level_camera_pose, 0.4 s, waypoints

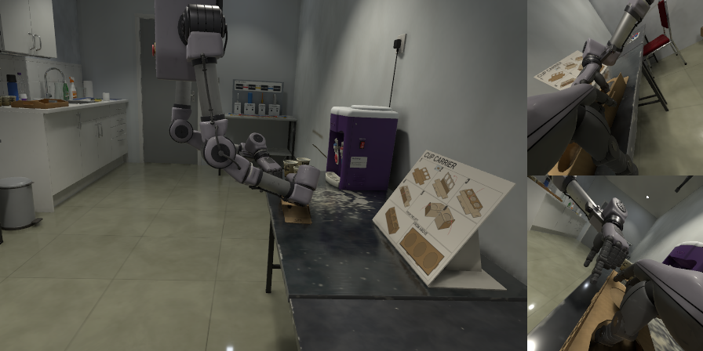R 119 404 1273, -9 89 45, -8 -46 89, 60, tips 16 -1 124, 26 104 125, 5 44 74, -11 40 66, -27 38 59. L 44 402 1332, 12 97 -19, -54 23 81, 71, tips 15 12 123, 26 -103 125, 5 -44 74, -11 -40 66, -27 -37 60. Base. Camera 1192, 1 25 97, 100 -5 0
R530601568491589545492454589060t500500500i500500500m500500500r500500500l500500500 L511600583512597481446523581071t500500500i500500500m500500500r500500500l500500500 B500500500

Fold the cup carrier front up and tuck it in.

R529603569491587549492451587065t494494499i500501500r500501500l500500499 L512594582513598482439522576070t499500500i500499499m500500499
